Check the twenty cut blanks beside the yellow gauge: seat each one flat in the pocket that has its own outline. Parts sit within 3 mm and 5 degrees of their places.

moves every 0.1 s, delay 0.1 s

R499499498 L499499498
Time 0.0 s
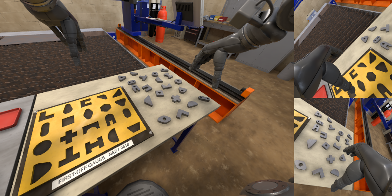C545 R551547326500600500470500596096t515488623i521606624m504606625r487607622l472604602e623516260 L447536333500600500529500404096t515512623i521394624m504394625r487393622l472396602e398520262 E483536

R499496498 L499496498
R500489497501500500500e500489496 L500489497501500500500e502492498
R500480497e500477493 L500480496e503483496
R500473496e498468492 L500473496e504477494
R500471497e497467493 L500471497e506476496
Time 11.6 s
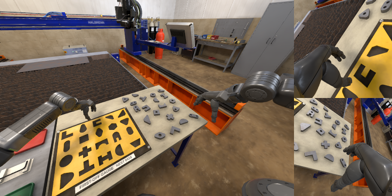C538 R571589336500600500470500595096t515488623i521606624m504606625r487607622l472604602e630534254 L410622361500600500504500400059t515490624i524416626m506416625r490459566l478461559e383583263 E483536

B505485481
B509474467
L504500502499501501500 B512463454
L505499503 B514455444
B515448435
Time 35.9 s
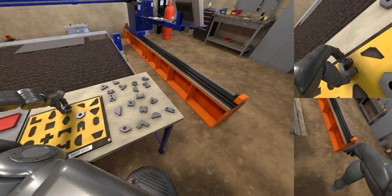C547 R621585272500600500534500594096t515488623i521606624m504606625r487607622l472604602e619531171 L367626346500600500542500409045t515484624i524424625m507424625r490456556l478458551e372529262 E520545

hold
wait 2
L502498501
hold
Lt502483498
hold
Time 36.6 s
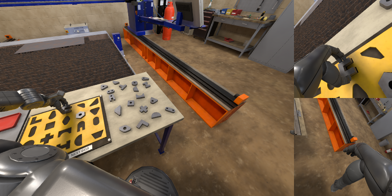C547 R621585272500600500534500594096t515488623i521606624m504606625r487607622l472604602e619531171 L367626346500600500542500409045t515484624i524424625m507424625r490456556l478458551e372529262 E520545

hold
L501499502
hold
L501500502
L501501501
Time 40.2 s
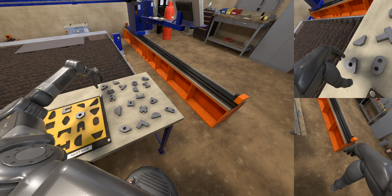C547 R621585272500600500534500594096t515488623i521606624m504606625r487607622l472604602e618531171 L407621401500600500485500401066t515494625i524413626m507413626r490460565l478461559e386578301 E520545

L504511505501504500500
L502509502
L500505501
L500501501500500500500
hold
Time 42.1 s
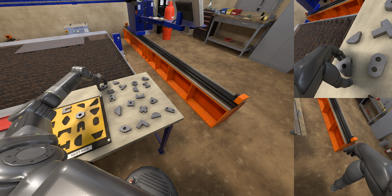C547 R621585272500600500534500594096t515488623i521606624m504606625r487607622l472604602e618531171 L409631403500600500480500402065t515494625i524414626m507414626r490460565l478461559e390583303 E520545

Li500504500m500506500
Lt499498500i500504500m500505500
Li500505500m500506500
Li500505500m500501500
Lt500498500i500505500
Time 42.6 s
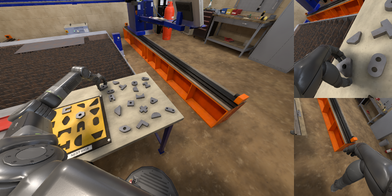C547 R621585272500600500534500594096t515488623i521606624m504606625r487607622l472604602e618531171 L409631403500600500480500402055t515491625i524421626m507422626r490460565l478461559e390583303 E520545

Lt500498499i500506499m500498499
Lt500498499i499500499
Lt500500499i499501500m500502500
Lt501493500i499503500m500505500l500500499
Lt501488500i500507500m500508499r500500497l501500497
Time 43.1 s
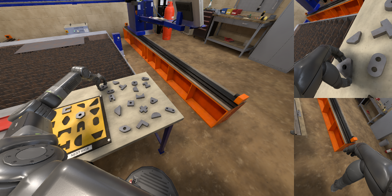C547 R621585272500600500534500594096t515488623i521606624m504606625r487607622l472604602e618531171 L409631403500600500480500402054t515491624i524423625m507421625r490460565l478461559e390583303 E520545

Lt501484499i499509499m500508498
Lr500500497
L501494501t501483498i499511498m499509498r500500497l501500498
L501489500500499500500l500500498
L501481496500496500500r500500497l500500498
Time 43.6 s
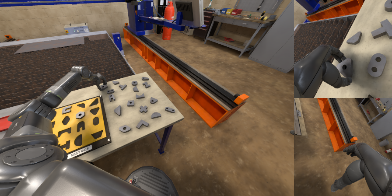C547 R621585272500600500534500594096t515488623i521606624m504606625r487607622l472604602e618531171 L409630403500600500480500402050t515489624i523424625m506424625r491460561l479461556e390583303 E520545

L501476490500494500500m500508498r499500497l500500498e487485491
L502474478500491500500
L503478466500489500500r500499498l500499498
L504486456500488500500
L505492449500488500500
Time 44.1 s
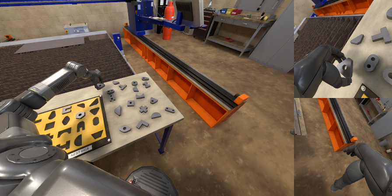C547 R621585272500600500534500594096t515488623i521606624m504606625r487607622l472604602e618531171 L410620393500600500495500400050t515489624i524425625m506425625r490460558l479460553e382574297 E520545

L506496445499488500500r499499499l500499499
L506498445499488499500
L506499446499488499500
L506500447499488500500r500499499l500499499
L506501451499488500500e499465480
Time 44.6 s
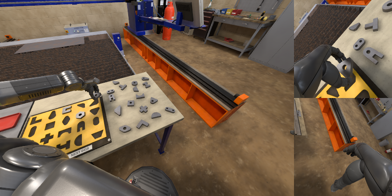C547 R621585272500600500534500594096t515488623i521606624m504606625r487607622l472604602e618531171 L412619365500600501517501401050t515489624i524425625m506425625r490459557l478459551e372547281 E520545

L504503458499488500500e500479485
L503506466499488500500
L502509474500489500500
L502511482500491500500
L502511489499493500500
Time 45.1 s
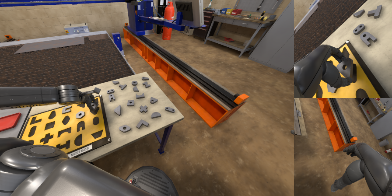C547 R621585272500600500534500594096t515488623i521606624m504606625r487607622l472604602e618531171 L414622346500600501536501407050t515489624i524425625m506425625r490458556l478458551e372536275 E520545

L501510494499495500500
L501509497
L501505499
hold
hold
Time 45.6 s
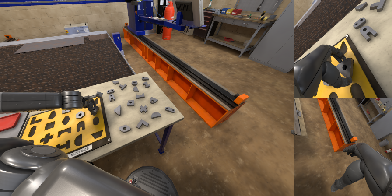C547 R621585272500600500534500594096t515488623i521606624m504606625r487607622l472604602e618531171 L414626343500600500542500409050t515489624i524425625m506425625r490458556l478458551e372539276 E520545

L500499503
L499500505
hold
L500500502
hold
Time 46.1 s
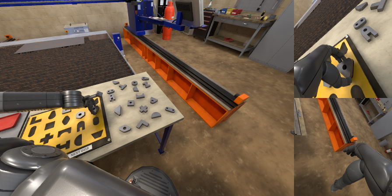C547 R621585272500600500534500594096t515488623i521606624m504606625r487607622l472604602e618531171 L414627344500600500542500409050t515489624i524425625m506425625r490458556l478458551e372539276 E520545

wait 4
L501501501
L501502501
L500502501
L500501501
hold
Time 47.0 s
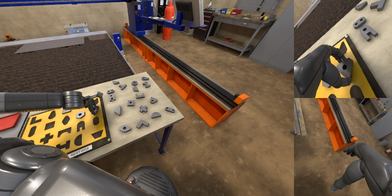C547 R621585272500600500534500594096t515488623i521606624m504606625r487607622l472604602e618531171 L414628344500600500542500409050t515489624i524425625m506425625r490458556l478458551e372540277 E520545

L501500501
hold
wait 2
Lt500491499i500505499m500504499
L501499501500499500500t501500500i500501500m500501500
Lt500501500i500499500m500499500
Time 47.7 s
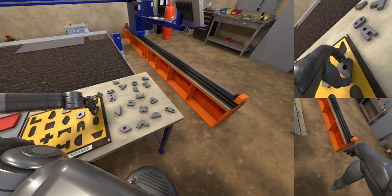C547 R621585272500600500534500594096t515488623i521606624m504606625r487607622l472604602e618531171 L414628344500600500542500409050t515490624i524425625m507424625r490458556l478458551e372540277 E520545

L501497501t500501500i500498500m500498500
L500493500500501500500t500501500i500497500m500497500
L500489501t500502500i500497500m500497500
L503483505499498500500t500504500i500491500m500492500r500500503l500502503
L506479510499495500500t500502500r500501504l500501503
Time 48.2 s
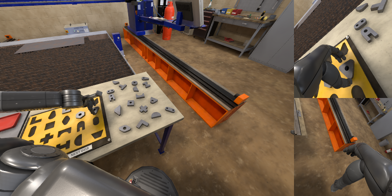C547 R621585272500600500534500594096t515488623i521606624m504606625r487607622l472604602e618531171 L414625344500600500542500409057t515493624i524421625m507421625r490458556l478458551e372539276 E520545

L510483520500492500500t500499500i500495500r500502508l501502506
L516490530500490500500l501500503
L521496539500489500500l500500503
L524499545500488500500r500500502l500500502
L525500547500488500500r500500502
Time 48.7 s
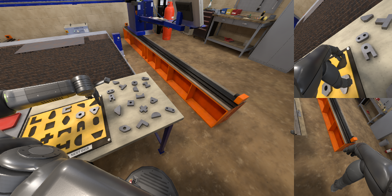C547 R621585272500600500534500594096t515488623i521606624m504606625r487607622l472604602e618531171 L421618358500600500556500417063t515492624i524414625m507415625r490460564l478460557e373557285 E520545

L527500547500489501500e543559545
L527500547500489501500l500500501e547539544
L527499547501489501500
L526499547501489501500
L525500547501489501500l501501501
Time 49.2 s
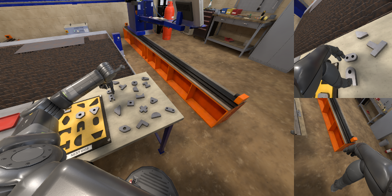C547 R621585272500600500534500594096t515488623i521606624m504606625r487607622l472604602e618531171 L435618382501600499572499431063t515492624i524414625m507415625r490460566l478460559e395585308 E520545

L522500543501489501500
L519500538501489501500
L515503531501489501500
L511507524502490501500
L506510517502492501500
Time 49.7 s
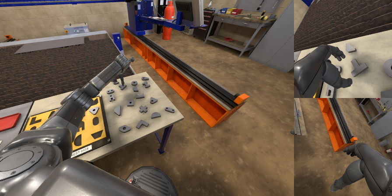C547 R621585272500600500534500594096t515488623i521606624m504606625r487607622l472604602e618531171 L445620401500600498584499446063t515492624i524414625m507415625r490460566l479461560e420586323 E520545

L503511511501494500500
L501510506501496500500
L500509503
L500505501501499500500
hold
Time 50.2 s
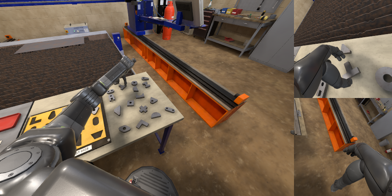C547 R621585272500600500534500594096t515488623i521606624m504606625r487607622l472604602e618531171 L447625406500600500588500453063t515492624i524414625m507415625r490460566l479461560e429586326 E520545

hold
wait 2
L499500499
L498500499
L497500499
hold
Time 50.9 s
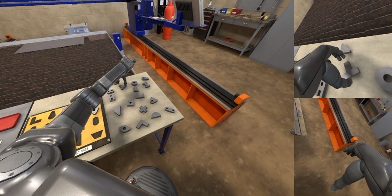C547 R621585272500600500534500594096t515488623i521606624m504606625r487607622l472604602e618531171 L447625405500600500589500454063t515492624i524414625m507415625r490460566l479461560e429587326 E520545

hold
L500499500
hold
L500503500
L500510500
L499514500
L499512500
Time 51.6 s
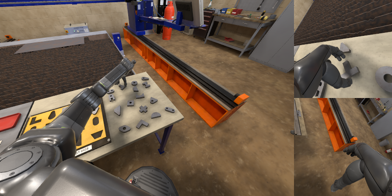C547 R621585272500600500534500594096t515488623i521606624m504606625r487607622l472604602e618531171 L447628405500600500589500454063t515492624i524414625m507415625r490460566l479461560e429588325 E520545

L499507500
hold
L500500500
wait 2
Lt500497500i500503500m500503500
Lt500495500i500505500m500505500
Lt500495500m500505500
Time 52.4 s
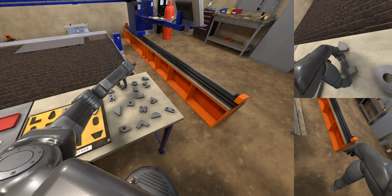C547 R621585272500600500534500594096t515488623i521606624m504606625r487607622l472604602e618531171 L447631405500600500589500454060t515491624i524416625m507416625r490460566l479461560e429589325 E520545

Lt500495500i500505500m500505500
Lt500496500i500505500m500505500
Lt500496500i500505500m500505500
Lt500499500i500501500m500501500
Lt500493499i499502499m500502499r500500499l500500499
Lt501486498i499505499m500505498r500500497l500500497
Lt501483498i499507499m499507498l501500497
Lt501485498r500500497
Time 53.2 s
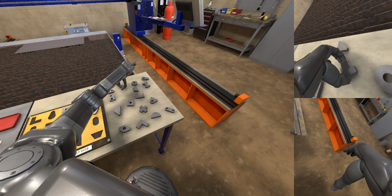C547 R621585272500600500534500594096t515488623i521606624m504606625r487607622l472604602e618531171 L447631405500600500589500454048t515485624i523422625m507422625r490460564l479461558e429589325 E520545

L499494500t501484498i500509499m500509498r500500497l501499498
L499489499500501500500l500500498e495493502
L497481496500504500500r500500497l500500498
L493477491500509500500i499508499r500500497l500500498
L487475483500514500500
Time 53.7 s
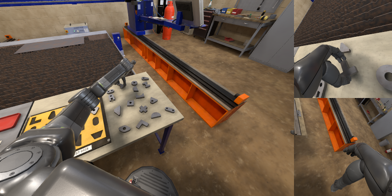C547 R621585272500600500534500594096t515488623i521606624m504606625r487607622l472604602e618531170 L446626404500600500587500450047t515485624i524423625m507423625r490460560l479461554e427587325 E520545

L480479474500518500500r500499497l500499498
L474487466500519499500
L470493460499519499500
L469497457499519500500r500499499l500499499
L469498457500519500500e440474455
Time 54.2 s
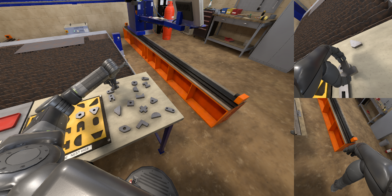C547 R621585272500600500534500594096t515488623i521606624m504606625r487607622l472604602e618531171 L434619389500600500566500425047t515485624i524423625m507423625r490460557l479460552e403586313 E520545

L469499457500520500500
L469498458499520499500r499499499l500499499
L469498458499520499500
L470498458499519499500
L471498458499519500500
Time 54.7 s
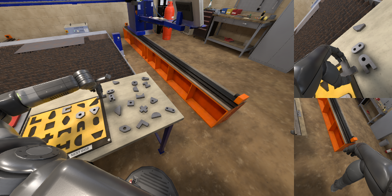C547 R621585272500600500534500594096t515488623i521606624m504606625r487607622l472604602e618531171 L419619367499600501536501407047t515485624i524423625m507423625r490458556l478458551e375564289 E520545

L471498459500519499500
L469498458500519499500e506431457
L470498459499519499500e510447462
L474498464499518500500e512458472
L480498473500515500500e513468484
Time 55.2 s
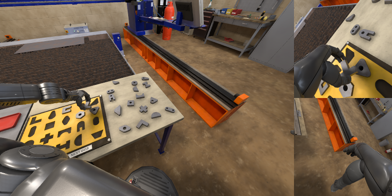C547 R621585272500600500534500594096t515488623i521606624m504606625r487607622l472604602e618531171 L403619345500600500502500400047t515485624i524423625m507423625r490458556l478458551e374525267 E520545

L489499486500509500500
L496499496
hold
hold
hold
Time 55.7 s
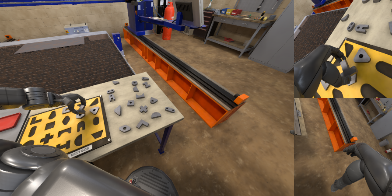C547 R621585272500600500534500594096t515488623i521606624m504606625r487607622l472604602e619531171 L399619339500600500491500400047t515485624i524423625m507423625r490458556l478458551e378516263 E520545

hold
hold
L502500502
hold
hold
hold
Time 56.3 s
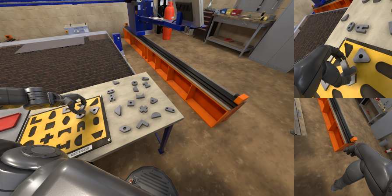C547 R621585272500600500534500594096t515488623i521606624m504606625r487607622l472604602e619531171 L400619340500600500491500400047t515485624i524423625m507423625r490458556l478458551e377517263 E520545

hold
B500499503
B502497513
B504494528
B506491543
B507489554
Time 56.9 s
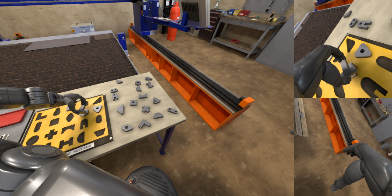C547 R622585272500600500534500594096t515488623i521606624m504606625r487607622l472604602e618531169 L400619340500600500491500400047t515485624i524423625m507423625r490458556l478458551e378517265 E520545

B509487562
B510485569
B511485572
B510485571
B510486567
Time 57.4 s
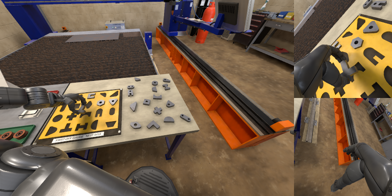C547 R621585272500600500534500594096t515488623i521606624m504606625r487607622l472604602e616531168 L399619340500600500491500400047t515485624i524423625m507423625r490458556l478458551e377517267 E520545

B509487561
B507489552
B505492539
B504495526
B502498511
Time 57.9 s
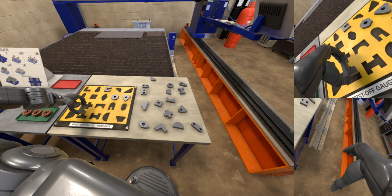C547 R621586272500600500534500594096t515488623i521606624m504606625r487607622l472604602e617531170 L399619340500600501491500400047t515485624i524423625m507423625r490458556l478458551e377517264 E520545

hold
hold
hold
hold
hold
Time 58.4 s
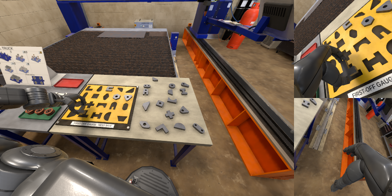C547 R621585272500600500534500594096t515488623i521606624m504606625r487607622l472604602e619531171 L400619340500600500491500400047t515485624i524423625m507423625r490458556l478458551e378517263 E520545

L500510500
L498520498500499500500
L499519499
L500511500
L501505500
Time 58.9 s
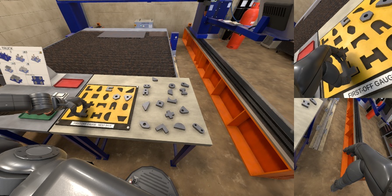C547 R621585272500600500534500594096t515488623i521606624m504606625r487607622l472604602e619531171 L399626339500600500492500400047t515485624i524423625m507423625r490458556l478458551e374524262 E520545

hold
L501499501
hold
hold
Lt500483497m499508499r500499500
hold
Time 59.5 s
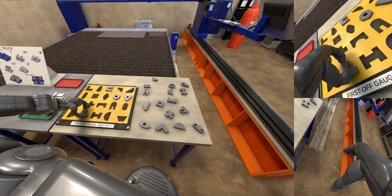C547 R621585272500600500534500594096t515488623i521606624m504606625r487607622l472604602e619531171 L399627339500600501492500400047t515485624i524423625m507423625r490458556l478458551e373526263 E520545

L501499501
L501500502500501500500
L500501502
L500501501
L501502500
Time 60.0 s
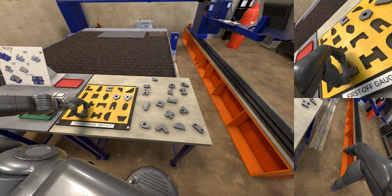C547 R621585272500600500534500594096t515488623i521606624m504606625r487607622l472604602e619531171 L399627339500600501491501400047t514485624i524423625m506422626r490457556l478458551e373526263 E520545

L501502501
L501502501
L501503501
hold
hold
